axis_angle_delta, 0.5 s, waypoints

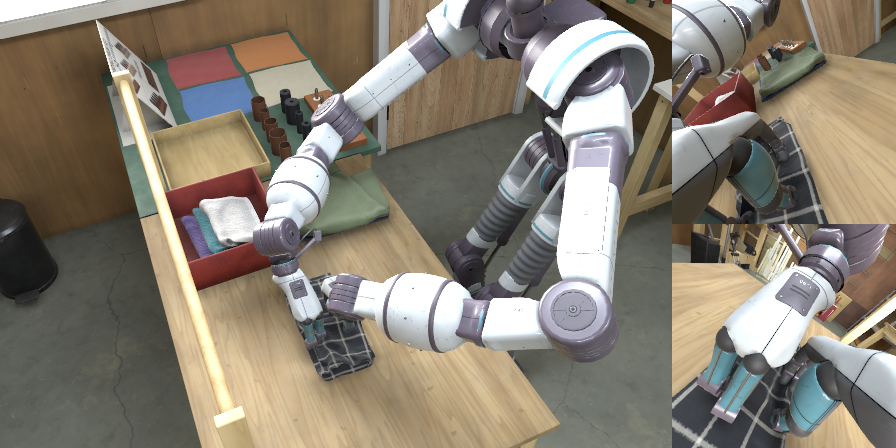R 681 171 21, 1 0 -100, -4 100 0, 41, tips 21 27 153, 30 89 154, 6 87 155. L 594 165 20, 0 0 -100, -4 100 0, 42, tips 21 -25 153, 30 -88 154, 6 -87 154. Base. Camera 868 1005 1221, -22 -67 -71, -94 35 -4

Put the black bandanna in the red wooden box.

right position: 0.0 0.0 -0.4; rotation: -0.99 0.10 0.03 0.2; gripper: 2.5; thumb: 0.0 0.8 0.0; index: 0.0 -0.7 0.0; middle: 0.0 -1.0 0.0
left position: 0.0 0.0 -0.3; rotation: -0.99 -0.13 0.07 0.4; gripper: 2.7; thumb: 0.1 -0.8 -0.1; index: 0.0 0.7 0.0; middle: 0.0 0.8 0.0
base: 0.0 0.0 0.0
